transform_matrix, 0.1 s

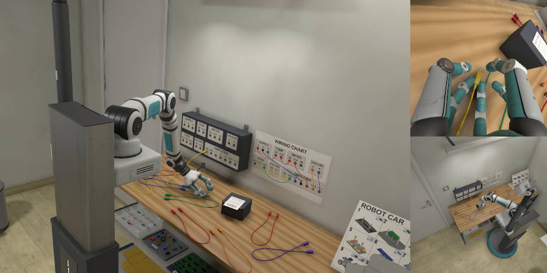R 638 91 785, 40 -65 -64, -91 -33 -24, 42, tips 0 -36 147, 35 -11 147, 22 30 147, -2 13 149, -13 -8 150. Base. Camera -549 -986 1688, 68 65 -34, 71 -70 9
matrix: 0.059 -0.914 0.401 0.638 -0.681 -0.331 -0.653 0.091 0.730 -0.235 -0.642 0.785; gripper: 0.042; thumb: 0.000 -0.036 0.147; index: 0.035 -0.011 0.147; middle: 0.022 0.030 0.147; ring: -0.002 0.013 0.149; little: -0.013 -0.008 0.150
base: 0.000 0.000 0.000

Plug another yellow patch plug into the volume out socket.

matrix: 0.059 -0.914 0.401 0.638 -0.681 -0.331 -0.653 0.091 0.729 -0.235 -0.642 0.785; gripper: 0.038; index: 0.035 -0.011 0.146; ring: -0.005 0.006 0.147; little: -0.008 0.000 0.146
